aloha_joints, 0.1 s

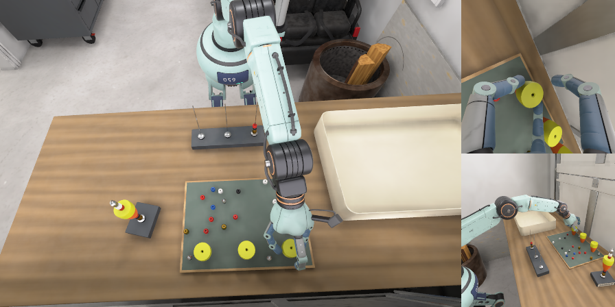R joints -7 53 45 -2 33 61, 807 107 83, 63 8 -77, 49 -81 31, 51, tips 0 -33 146, 29 17 146, -29 17 146. Torso joints 206. Base. Camera 842 -24 689, -46 -1 -89, 5 100 -4
[-0.129, 0.922, 0.778, -0.027, 0.576, 1.060, 0.36, 0.000, -0.033, 0.146, 0.029, 0.017, 0.146, -0.029, 0.017, 0.146, 0.206, 0.000, 0.000, 0.000]

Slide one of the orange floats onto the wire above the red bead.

[-0.129, 0.911, 0.767, -0.027, 0.597, 1.059, 0.33, 0.000, -0.032, 0.146, 0.027, 0.015, 0.146, -0.028, 0.016, 0.146, 0.206, 0.000, 0.000, 0.000]
